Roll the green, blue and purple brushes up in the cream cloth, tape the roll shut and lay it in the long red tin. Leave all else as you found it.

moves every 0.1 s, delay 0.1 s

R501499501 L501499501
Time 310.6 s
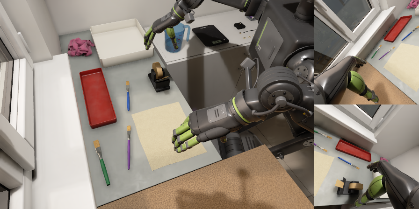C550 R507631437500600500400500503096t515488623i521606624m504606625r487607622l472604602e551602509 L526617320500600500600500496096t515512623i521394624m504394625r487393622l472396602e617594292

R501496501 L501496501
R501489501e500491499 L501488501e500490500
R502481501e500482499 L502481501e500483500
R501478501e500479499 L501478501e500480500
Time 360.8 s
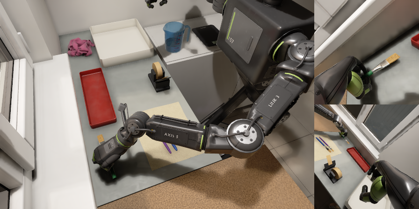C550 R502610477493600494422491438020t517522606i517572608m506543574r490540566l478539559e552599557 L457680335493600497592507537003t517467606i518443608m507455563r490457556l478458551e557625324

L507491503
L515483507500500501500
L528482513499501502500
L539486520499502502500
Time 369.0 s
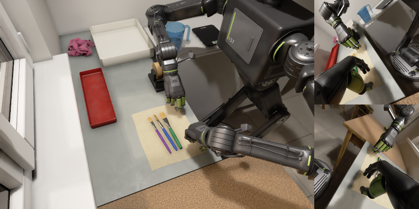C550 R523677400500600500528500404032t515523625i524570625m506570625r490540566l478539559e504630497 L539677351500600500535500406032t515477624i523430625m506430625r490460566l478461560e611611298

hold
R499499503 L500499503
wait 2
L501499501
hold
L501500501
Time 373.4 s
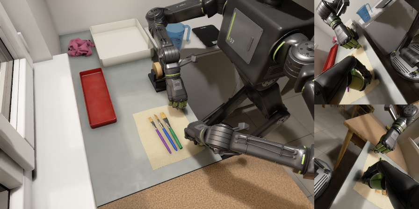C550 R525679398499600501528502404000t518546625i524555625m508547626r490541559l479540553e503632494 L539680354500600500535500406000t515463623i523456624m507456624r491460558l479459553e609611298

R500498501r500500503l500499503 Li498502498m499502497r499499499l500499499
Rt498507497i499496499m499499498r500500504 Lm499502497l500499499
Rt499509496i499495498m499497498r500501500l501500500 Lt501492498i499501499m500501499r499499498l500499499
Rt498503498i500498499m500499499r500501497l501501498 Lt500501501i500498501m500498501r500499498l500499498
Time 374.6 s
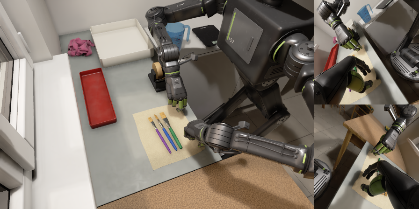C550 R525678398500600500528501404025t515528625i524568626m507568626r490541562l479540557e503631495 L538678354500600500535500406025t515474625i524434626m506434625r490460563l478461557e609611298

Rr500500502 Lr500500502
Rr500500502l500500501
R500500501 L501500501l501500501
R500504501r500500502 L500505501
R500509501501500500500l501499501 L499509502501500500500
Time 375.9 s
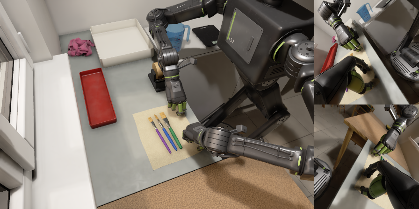C550 R525682398500600501528501404032t515524624i523570625m507571625r490541566l479539560e504634495 L538683354500600501535501406032t515477625i524430626m506430625r490460566l479461559e607612299

Rt500504500i501495500m500495500 Lt500495500i499507500m500505500
R501501501i500496500 L500502502i500506500
R501502500i500495500m500495500 Lt499495500m500505500
R501502500t500503500i500495500m500495500 L500502503t499494500i500507500m500505500
R501502500t500503500m500495500 L500502504t500499500m500505500
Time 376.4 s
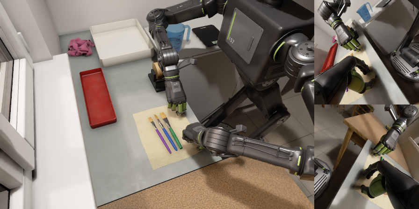C550 R525682398500600501528501404024t515527624i524567625m506566625r490541566l479539560e504634495 L538683354500600500535500406026t515475625i524435626m506434625r490460566l479461559e607612299

R501502500i500495500m500495500 L500502504i500507500m500505500
Rt500503500i500495500m500495500 L500502504i500507499m500505500
R501502501t500503500i500495500m500495500 L500502504i500507499m500505500
R501502500t500503500i500494500m500495500 L500502504i500507499m500506499
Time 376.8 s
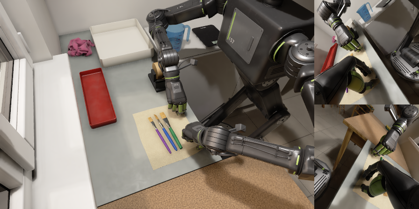C550 R525682397500600500528500404016t515530624i524562626m506560625r490541566l479539560e504634494 L537682355500600500535500406020t515476625i524442626m506440626r490460566l479461559e606613299

R501502500t500504500i500494500m500495500 L500502504t500497499i500505500m500506500
R501502500i500494500m500495500 L500502504i500505500m500505500
Rt499504500i499494500m500494500 L500502504i500505499m500505500
R501502501t500504501i499494500m500494500 Lm500505500
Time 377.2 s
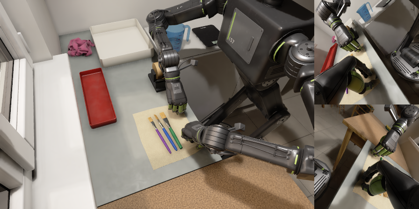C550 R525682396500600501528501404006t515534624i524556626m507554626r490541566l479539560e504634493 L537683356500600500535500406014t515477625i524449626m506447626r490460566l479461559e606613299

Rt500504500i499493499m500494500 L501501503t500496500m500503500
Rt501506499i500493498 Lt501489498i499502499m500502498r500500499
Rt500508499 Lt501483496i498505498m499505496r500500497l500500497
Lt502479495i497507498m499507496
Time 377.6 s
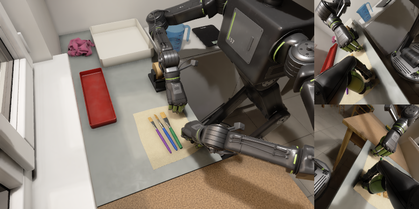C550 R525682396500600501528501404000t515537625i524549625m507547626r490541566l479539560e504634492 L537683357500600500535500406007t515474624i524453624m506452625r490460566l479461559e605613299

Rt501506498i499498499m499497498 Lt501485496r500500497
Rt501513496i497494498m499494497r500500498l500500498 Lr500500497l501499498
Rt502519493i496491496m499491495r500500497l500500497 Lt501485495i498507497m500507497l501499498
Rt502520492i497490496l501500497 Lr500500497l501499498
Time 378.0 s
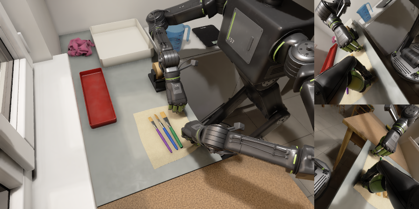C550 R525682396499600501528501404000t515538625i524549625m506547625r490541566l479539559e504634492 L537683357500600501535501406000t515467623i523455624m506453624r490460562l479460556e605613299

Rt502518493r499500497l501500497 Lr500500497l500500498
Ri497491496r499500497 L501501501t501484495m498508496l500500498
Rl500500498 Li497506497r500499497l500500498
R501501501r500500497l500500498 Lt501483495l500499498
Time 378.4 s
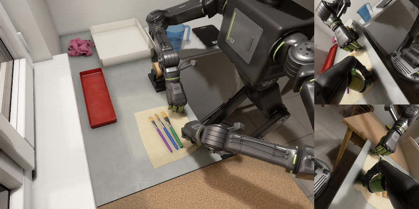C550 R525683396499600501528501404000t516541624i524545624m507545625r490540562l479539556e504634492 L537683357500600501535501406000t516467623i524455624m508453625r490460559l479460553e605613299

Rl500500498
Rr500501497l500501498 Lr500499499l500499499
Rr500501497l500501498
R501500501 L501500500r499498499
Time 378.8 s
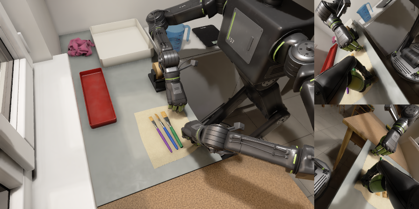C550 R525683396499600501528501404000t516541624i524547624m507545625r490540559l479539553e504634492 L537683357500600501535501406000t516467624i523455624m507454625r490459557l478459551e605613299

R501499501r500501498l500501499 L501499500
R501496501 L501496500
R500492500r500501499l500501499 L500492501
R499489500r500502499l500501499 L499490501
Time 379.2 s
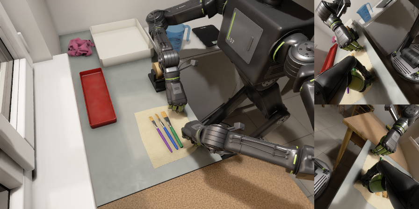C550 R525682396500600501528501404000t516541624i524547624m507545625r490542556l478541551e504634492 L537682357500600501535501406000t516468624i522455624m507454624r490458556l478458551e606613299

R499489501 L499489501
R498490501 L498490500
R498492500 L498491500
R498495500t500511496i498498499m499500498r500499501l501500501
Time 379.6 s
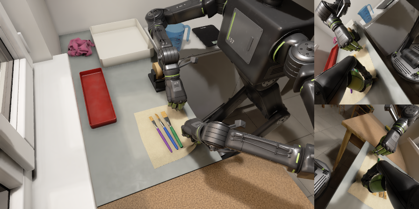C550 R524678395500600501528501404000t516541624i524547625m507545625r490543556l478542551e503632492 L536678356500600501535501406000t515468624i522457623m507456624r490458556l478458551e606612299

L500498501
Rt500509497m499500498r499500500
Rt500502499i500499500m499501500r499501499l500501499
Rt500501499i500500499m499502500r500501500l500501500
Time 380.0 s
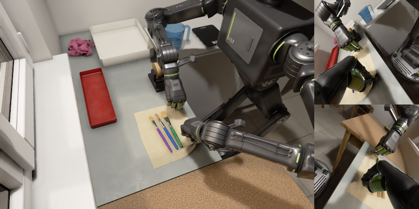C550 R524677395500600501528501404000t515542624i523549625m506548624r490543556l478542551e503631492 L536677356500600501535501406000t515468624i522457623m507456624r490458556l478458551e606612299

R501499502t500496500i501505501m500507502r500499502l500499501
R502500504t500487501i501513501m500516502r500499504l501499503
R502500504499500500500t501482501i502521502m500520502r500498505l501497506
R501500504i501518500m500516500r500498507l501498507
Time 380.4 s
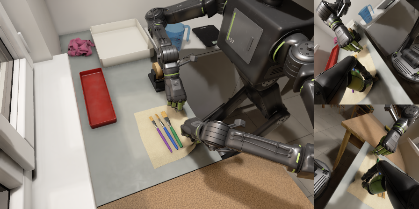C550 R524677396500600501528501404008t515535624i524556627m506559626r490542559l478541553e503631492 L536677356500600501535501406000t515468624i522457623m507456624r490458556l478458551e606612299

R501500504i500512499
R501500504i499504498m500503499r500499503l500499502
R501500504t499499500i499501499m500500499r500500502l500500501
R501499504t499500500
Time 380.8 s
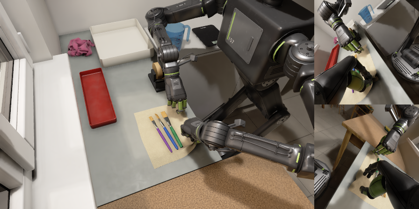C550 R524677397500600501528501404033t516523625i524571625m506571626r490540565l479539559e503632494 L536677356500600501535501406000t515468624i522457623m507456624r490458556l478458551e606612299

R502499504
R502500504499500500500
hold
hold
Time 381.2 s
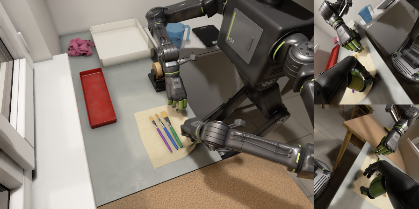C550 R525678398500600500528500404032t515523625i524571625m506570625r490540566l479539559e504632495 L536677356500600501535501406000t515468624i522457623m507456624r490458556l478458551e606612299

hold
R501500501t500495500i500505500m500505500
R502502501
R504504501
R504504502
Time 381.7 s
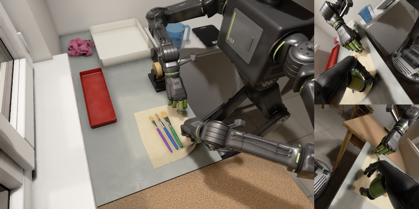C550 R525679398500600500528500404040t515519625i524575625m506575625r490540566l479539559e504632495 L536677356500600501535501406000t515468624i522457623m507456624r490458556l478458551e606612299

hold
hold
hold
R500501501502500500500
R500503500503500500500
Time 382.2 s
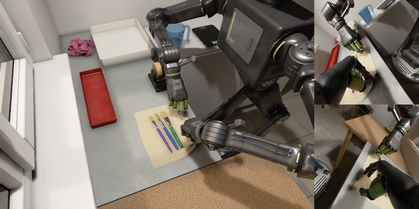C550 R526680398500600500528500404042t515518625i524576625m506575625r490540566l479539559e504633496 L536677356500600501535501406000t515468624i522457623m507456624r490458556l478458551e606612299

R501504500
R501504501501500501500
R501504501
R501504501
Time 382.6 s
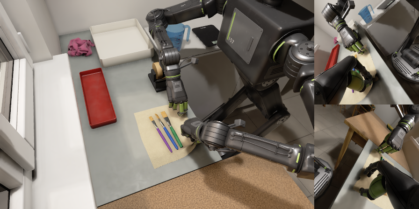C550 R526682398499600503528503404042t515518625i524576625m506575625r490540566l479539559e504633494 L536677356500600501535501406000t515468624i522457623m507456624r490458556l478458551e606612299

hold
hold
Rt500507500i500496500m500496500
R501501501
R501501500i500495500m500496500
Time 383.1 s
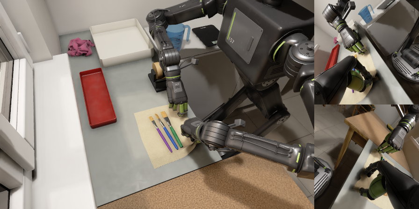C550 R526682398499600503528503404040t515519625i524574625m506575625r490540566l479539559e504634494 L536677356500600501535501406000t515468624i522457623m507456624r490458556l478458551e606612299

R501501500t500505500i500495500m500496500
R501501501t500505500i500496500m500496500
R501501501i500495500m500496500
R501501500t500505500i500495500m500496500
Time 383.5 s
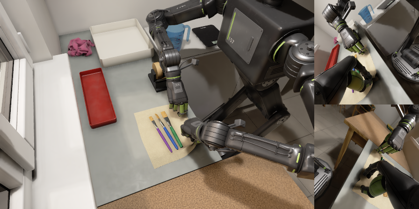C550 R526682397499600503528503404027t515527625i524570625m506569625r490540566l479539559e504634493 L536677356500600501535501406000t515468624i522457623m507456624r490458556l478458551e606612299

R501501500t500504500i500495500m500496500
R501501500t500504500i500495500m500496500
Rt500505500i500495500m500496500
R501501501t500505500i500495500m500496500
